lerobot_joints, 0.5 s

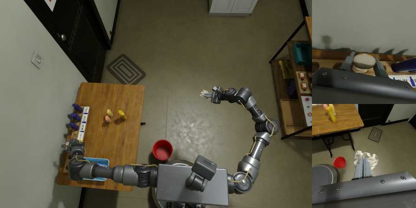R joints 83 34 -65 88 -66 3 -123, 647 -118 1017, 30 64 -71, 95 -17 24, 2. L joints 35 93 -87 75 -19 -35 -25, 259 926 796, 13 78 -61, 99 -17 0, 52. Torso joints 686. Base. Camera 37 122 2344, 36 8 -93, 8 -100 -5
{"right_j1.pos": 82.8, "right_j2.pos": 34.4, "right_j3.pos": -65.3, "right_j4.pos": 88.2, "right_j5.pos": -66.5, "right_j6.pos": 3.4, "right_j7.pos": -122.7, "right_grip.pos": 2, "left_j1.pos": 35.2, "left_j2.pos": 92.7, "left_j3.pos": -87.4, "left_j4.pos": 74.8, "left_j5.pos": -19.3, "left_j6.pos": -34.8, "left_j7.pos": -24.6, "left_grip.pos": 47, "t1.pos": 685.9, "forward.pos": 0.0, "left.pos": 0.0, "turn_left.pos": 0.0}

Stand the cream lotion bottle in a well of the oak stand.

{"right_j1.pos": 82.8, "right_j2.pos": 34.4, "right_j3.pos": -65.3, "right_j4.pos": 88.2, "right_j5.pos": -66.5, "right_j6.pos": 3.5, "right_j7.pos": -122.8, "right_grip.pos": 0, "left_j1.pos": 35.4, "left_j2.pos": 92.5, "left_j3.pos": -87.2, "left_j4.pos": 74.4, "left_j5.pos": -19.9, "left_j6.pos": -34.4, "left_j7.pos": -24.8, "left_grip.pos": 59, "t1.pos": 685.9, "forward.pos": 0.1, "left.pos": 0.0, "turn_left.pos": 0.0}
